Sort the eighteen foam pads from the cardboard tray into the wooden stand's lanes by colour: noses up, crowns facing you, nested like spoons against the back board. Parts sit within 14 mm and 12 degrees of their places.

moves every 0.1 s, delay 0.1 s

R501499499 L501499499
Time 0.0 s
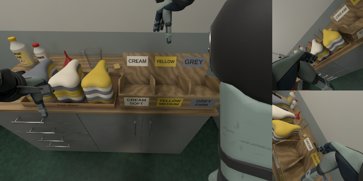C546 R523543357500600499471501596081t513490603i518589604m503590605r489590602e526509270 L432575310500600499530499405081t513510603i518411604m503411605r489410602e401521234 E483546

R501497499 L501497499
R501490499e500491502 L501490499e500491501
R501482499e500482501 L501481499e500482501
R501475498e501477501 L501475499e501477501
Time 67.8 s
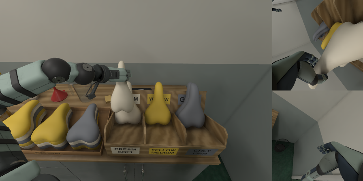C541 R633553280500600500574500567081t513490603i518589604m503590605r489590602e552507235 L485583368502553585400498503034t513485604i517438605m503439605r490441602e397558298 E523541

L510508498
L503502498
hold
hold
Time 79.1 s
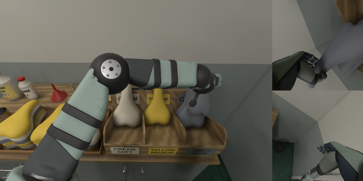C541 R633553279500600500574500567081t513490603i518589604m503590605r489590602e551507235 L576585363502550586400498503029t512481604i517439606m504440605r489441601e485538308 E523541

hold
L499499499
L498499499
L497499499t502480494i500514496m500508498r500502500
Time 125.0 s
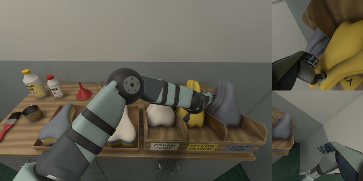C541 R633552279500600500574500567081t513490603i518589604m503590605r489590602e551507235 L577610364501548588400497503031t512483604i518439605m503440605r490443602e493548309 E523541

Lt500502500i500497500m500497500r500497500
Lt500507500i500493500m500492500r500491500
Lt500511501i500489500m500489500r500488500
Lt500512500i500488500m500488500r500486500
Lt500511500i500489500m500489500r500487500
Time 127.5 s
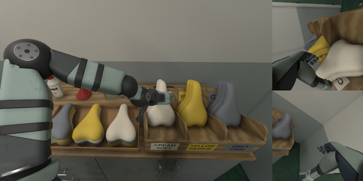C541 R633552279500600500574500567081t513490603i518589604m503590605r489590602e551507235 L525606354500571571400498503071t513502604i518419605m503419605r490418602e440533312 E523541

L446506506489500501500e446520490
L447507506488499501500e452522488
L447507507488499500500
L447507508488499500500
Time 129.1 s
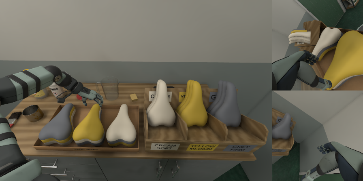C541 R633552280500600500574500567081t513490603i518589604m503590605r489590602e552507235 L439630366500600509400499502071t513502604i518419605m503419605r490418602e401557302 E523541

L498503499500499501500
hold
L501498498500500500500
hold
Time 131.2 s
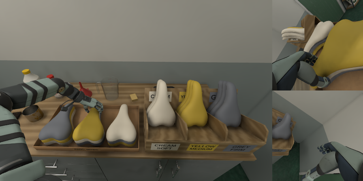C541 R633552279500600500574500567081t513490603i518589604m503590605r489590602e552507235 L438644367501600508400501502061t513495605i518423606m503422605r490422602e402563305 E523541

Lt500503500
L500499498t500497500i500501500m500502500r500502500
Lt500494500i500504500m500505500r500505500
Li500504500m500505500r500505500
Lt500494500i500504500m500505500r500505500
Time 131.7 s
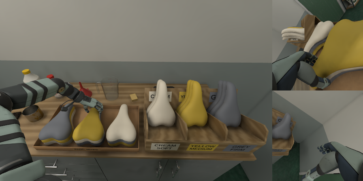C541 R633552280500600500574500567081t513490603i518589604m503590605r489590602e552507235 L438644367501600508400501502060t512496604i518424605m503424605r490424602e402563305 E523541

Lt500495500i500504500m500505500r500505500
Lt500495500i500504500m500505500r500505500
Lt500500501i500499500m500505500r500505500
Lt500495500i500502500m500501500
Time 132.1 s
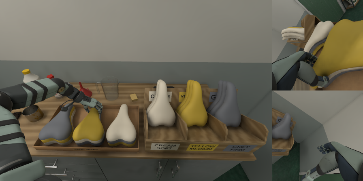C541 R633552280500600500574500567081t513490603i518589604m503590605r489590602e552507235 L438644367501600508400501502051t512492604i518428605m503429605r490430602e402563305 E523541

Lt501486499i500506500m500502500
Lt502477496i500511499m500504499r500502500
L500498498t502477496i500512499m500505499r500503500
L501492498t502477496i500513499m500507499
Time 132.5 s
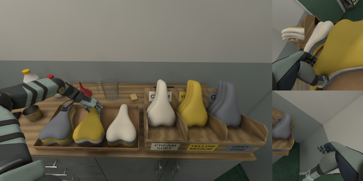C541 R633552280500600500574500567081t513490603i518589604m503590605r489590602e552507235 L438644367501600508400501502047t513489604i518429605m503430605r490432602e402563305 E523541

L501483499m500508499e497498497
L502470499t501479496r500504499e497493495
L503460498501500500500e499486494
L512453497502501500500
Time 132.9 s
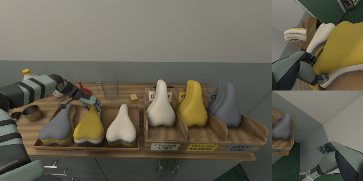C541 R633552279500600500574500567081t513490603i518589604m503590605r489590602e552507235 L438637367501600509400501501045t513488604i518430605m503431605r490433602e401561303 E523541

L522451497503500500500
L531454497505500500500
L537459496506500500500
L542463496507500500500i500511499r500503500
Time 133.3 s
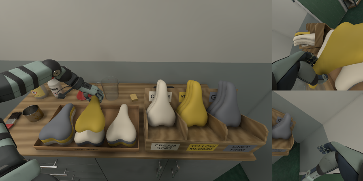C541 R633552280500600500574500567081t513490603i518589604m503590605r489590602e552507235 L448616366502599515400501502042t513486604i518431606m503432605r490434601e400553299 E523541

L545466496507500500500
L546469496508500500500t500479495i500514498m501508499r500504500
L548470495509501499500
L549472495509501499500
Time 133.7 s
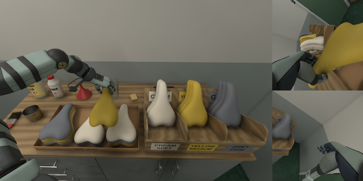C541 R633552280500600500574500567081t513490603i518589604m503590605r489590602e552507235 L467602366501597526400501502039t513485604i518433606m503434605r490435602e404546300 E523541

L550474495508500500500
L550476495509500500500e523484509
L551478495509501499500
L551480496509500499500
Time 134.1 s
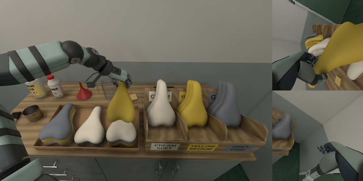C541 R633552280500600500574500567081t513490603i518589604m503590605r489590602e552507235 L486592365501593537400500503037t512484604i518434605m504435605r490436602e411540302 E523541

L552481496510500500500i499511498r500504500
L553483495510501500500
L553484495510501500500
L553486495511500499500
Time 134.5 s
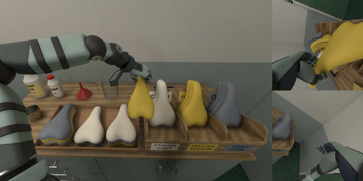C541 R633552280500600500574500567081t513490603i518589604m503590605r489590602e552507235 L511584364501586551400500503035t512483604i518435605m504436605r490437602e430530306 E523541

L553488496511500499500e543490505
L554489496511500499500t502480495i500513498m500508498r500504499e546493505
L554491496511500500500
L554494495511501500500
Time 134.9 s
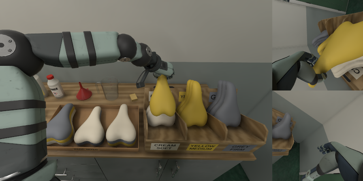C541 R633552279500600500574500567081t513490603i518589604m503590605r489590602e551507235 L534578364502577564400500503033t513482604i518436605m504437605r490438602e449526307 E523541

L554496495512501500500
L554499496512500500500
L553501496512500499500
L552506496512500499500e552515495
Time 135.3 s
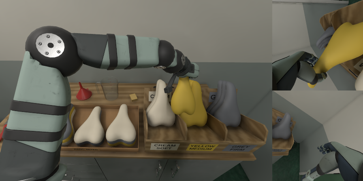C541 R633552279500600500574500567081t513490603i518589604m503590605r489590602e551507235 L554577363501566575400498503031t513481604i518437605m504438604r490439601e466525305 E523541

L548509497512500500500e549519494
L537509497510501500500
L525507498507501500500
L511504498504500499500
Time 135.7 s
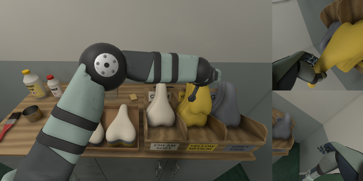C541 R633553279500600500574500567081t513490603i518589604m503590605r489590602e551507235 L575580363502553585400498504030t513480604i518437605m504438604r490440601e485532302 E523541

L501501499
hold
hold
hold
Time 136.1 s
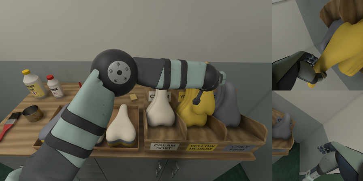C541 R633552279500600500574500567081t513490603i518589604m503590605r489590602e551507235 L578581362502550586400498504029t513479604i518437605m504439604r490440601e489534301 E523541

Lt500481495i499513497m500507499r500503500
L498500500
hold
L496499500
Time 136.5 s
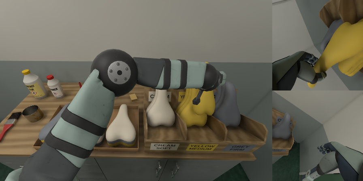C541 R633553279500600500574500567081t513490603i518589604m503590605r489590602e551507235 L578582363502550586400498504028t513479604i517438605m503440605r490441602e489534301 E523541

hold
hold
hold
L499506496
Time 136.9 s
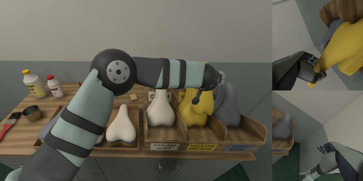C541 R633552279500600500574500567081t513490603i518589604m503590605r489590602e551507235 L578582363502550586400498504027t513478604i517439605m503440605r490441602e489534301 E523541

L498515492501500501500
L497526487502500501500
L497534483502500501500
L497539484i500511498r500503500
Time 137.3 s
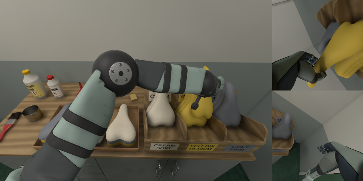C541 R633552279500600500574500567081t513490603i518589604m503590605r489590602e551507235 L578590359502549587400497504026t513478604i517439605m503440605r490441602e491535302 E523541

L498538489501500501500e510518506
L498529499
L498519507501500500500
L498510510t499482494r500504499
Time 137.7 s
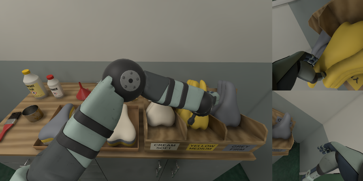C541 R633552279500600500574500567081t513490603i518589604m503590605r489590602e551507235 L577604357501547588400496503026t513478604i518439605m503440605r490442602e493541304 E523541

L498507508t499486496i500508498m500504499r500503499
L498503504t500495499i500503500m500501500r500501500
Lt501500500i500499500m500499500r500499500
Lt501501500
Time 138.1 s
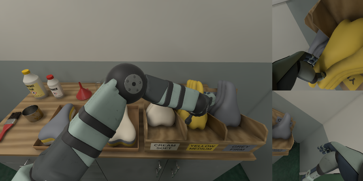C541 R633552279500600500574500567081t513490603i518589604m503590605r489590602e551507235 L577607360501547588400496504027t512479604i518439605m503440605r489442602e494543305 E523541

Li500499500m500499500r500499500
Lt500501500i500499500m500499500r500499500
Lt500502500i500497500m500497500r500497500
Lt500508500i500493500m500493500r500492500
Lt500513500i500491500m500491500r500489500
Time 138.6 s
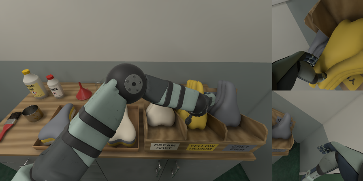C541 R633552279500600500574500567081t513490603i518589604m503590605r489590602e551507235 L577607360501547588400496504033t513482604i518435605m503437605r489439602e494543305 E523541

Lt500513500i500489500m500489500r500488500
Lt500512500i500490500m500489500r500488500
Li500494500m500493500
Li500498500r500496500
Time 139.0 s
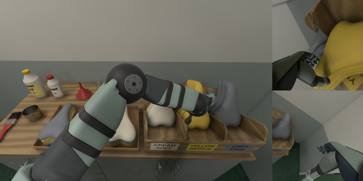C541 R633552279500600500574500567081t513490603i518589604m503590605r489590602e551507235 L577607360501547588400496504061t513496605i518423606m503424605r489424602e494543305 E523541

hold
hold
hold
L499493493t500503500i500497500m500496500r500496500
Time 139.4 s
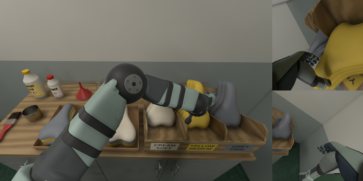C541 R633552279500600500574500567081t513490603i518589604m503590605r489590602e551507235 L577607360501547588400496504064t513499604i518422606m503423605r489422602e494543305 E523541

L497486487
L490479481498500500500t500503500
L479477480496500500500
L463485487493499500500e466478506
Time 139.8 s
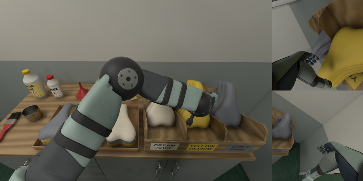C541 R633552279500600500574500567081t513490603i518589604m503590605r489590602e551507235 L575601354501549587400496504071t513502604i518419606m503419605r489418602e492538303 E523541

L449496497491499500500e454484515
L442501504490499500500
L441503506489500500500
L443503505489500500500
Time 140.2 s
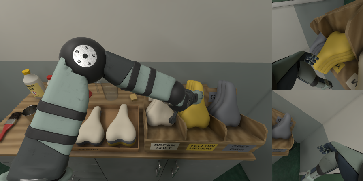C541 R633552280500600500574500568081t513490603i518589604m503590605r489590602e551507235 L554599352501560580400497503071t513503604i518419606m503419605r489418602e474530307 E523541

L444503503490499500500
L444503504491499500500e442504505
L443504505491500500500e440509503
L443504506491500500500e442512499
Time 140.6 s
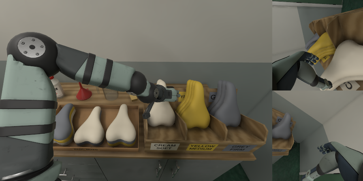C541 R633552279500600500574500567081t513490603i518589604m503590605r489590602e551507235 L527602355501572570400498503071t513503604i518419606m503419605r489418602e442530310 E523541

L443504506491499500500e444514494
L444505505491499501500e446517491
L444505505491499501500
L445505505491500500500
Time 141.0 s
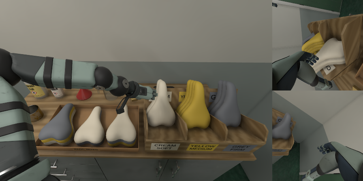C541 R633552279500600500574500568081t513490603i518589604m503590605r489590602e552507235 L504604356500581559400498503071t513503604i518419606m503419605r489418602e419537306 E523541

L445505505491500500500
L444506506492499501500
L444506506492499501500
L445507506492499500500e469535486
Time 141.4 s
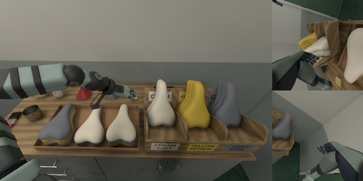C541 R633552280500600500574500567081t513490603i518589604m503590605r489590602e552507235 L480607359500587549400499503071t513503604i518419606m503419605r489418602e401548298 E523541

L446507506491499500500e474543491
L445508506491499501500e481539493
L444508506492499501500e488531494
L445508506492499501500e494521497
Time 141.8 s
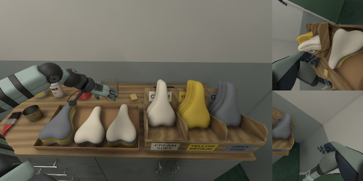C541 R633552280500600500574500567081t513490603i518589604m503590605r489590602e552507235 L460611361501592539400500503071t513503604i518419606m503419605r489418602e393562294 E523541

L445509505492499501500
L445509506492500501500
L446509506492500501500
L446511506492499502500
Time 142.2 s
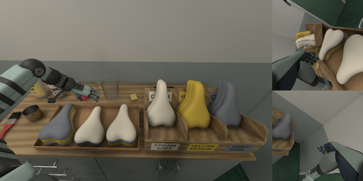C541 R633552280500600500574500567081t513490603i518589604m503590605r489590602e552507235 L433616363502597526400501503071t513503604i518419606m503419605r489418602e391567293 E523541

L446513506492499502500
L447515507492499501500e522474521
L449516507493499501500e528477525
L450518506494500501500e528492527
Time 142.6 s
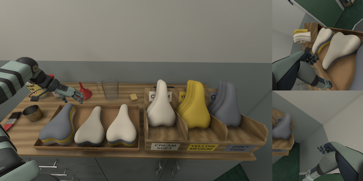C541 R633552280500600500574500567081t513490603i518589604m503590605r489590602e552507235 L413622366501599515400501501071t513503604i518419606m503419605r489418602e397561299 E523541

L454521505494500501500e520511525
L467521502496500501500e510519516
L481519499498500500500e502519506
L492511499499500500500e499512502
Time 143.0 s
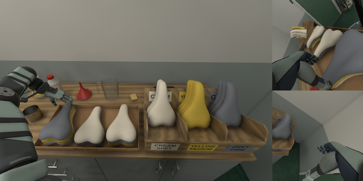C541 R633552279500600500574500567081t513490603i518589604m503590605r489590602e552507234 L396631368500600508400500502071t513503604i518419606m503419605r489418602e405562308 E523541

L499503498e499505502
hold
hold
hold
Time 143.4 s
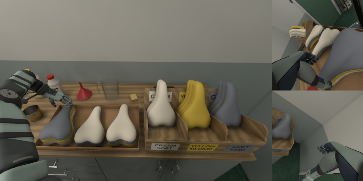C541 R633552279500600500574500567081t513490603i518589604m503590605r489590602e552507235 L395633368500600507400500502071t513503604i518419606m503419605r489418602e405565309 E523541

hold
L501499497
hold
hold
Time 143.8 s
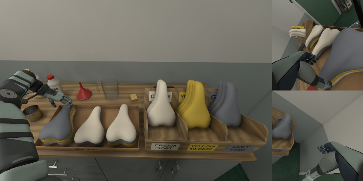C541 R633552279500600500574500567081t513490603i518589604m503590605r489590602e552507235 L395633368500600507400500502071t513503604i518419606m503419605r489418602e405565308 E523541

hold
hold
hold
L501505498
L501512497501500499500
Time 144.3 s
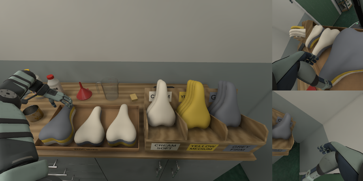C541 R633552280500600500574500567081t513490603i518589604m503590605r489590602e552507235 L395633368500600507400500502071t513503604i518419606m503419605r489418602e405565308 E523541

L501518497
L501520498502500499500t500498500i500501500m500502500r500501500
L501517498t500499500i500499500m500501500r500504500
L501511498501500499500t500493501i500503500m500502500
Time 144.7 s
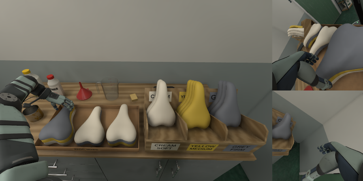C541 R633552280500600500574500567081t513490603i518589604m503590605r489590602e552507235 L395640367501600508400501502071t513502604i518419606m503419605r489418602e403569308 E523541

L501505498t500499500i500501500r500500499
Lt500499500i499500500r500501500
Lt500492500i500503500m500503500
Lt500500499i500501500m500502500
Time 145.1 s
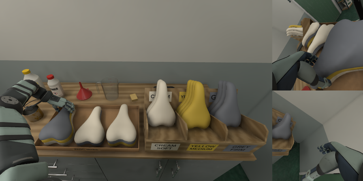C541 R633552279500600500574500567081t513490603i518589604m503590605r489590602e552507235 L395643367502600509400502502066t513499605i518420606m503421605r489421602e403571308 E523541

Lt500497500
Lt500504500i500500499
Li500501500
L502498498
hold
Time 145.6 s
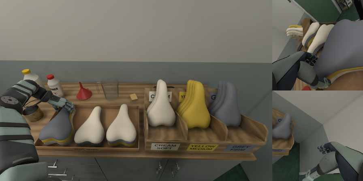C541 R633552280500600500574500567081t513490603i518589604m503590605r489590602e552507235 L395643367502600509400502502064t513499605i518422605m503422605r489422602e403571308 E523541

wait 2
Lt500498500i500502500m500504500r500503500
Lt500496500i500504500m500505500r500504500
Lm500505500r500505500
Lt500496500i500504500m500505500r500505500
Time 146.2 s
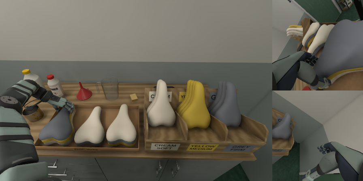C541 R633552280500600500574500567081t513490603i518589604m503590605r489590602e552507235 L396643367502600509400502502060t513498605i518425606m503425605r489424602e403571307 E523541

Lt500496500i500504500m500505500r500505500
Li500504500m500505500r500505500
Lt500496500i500504500m500505500r500505500
Lt499500500i500499500m501500500r500504500
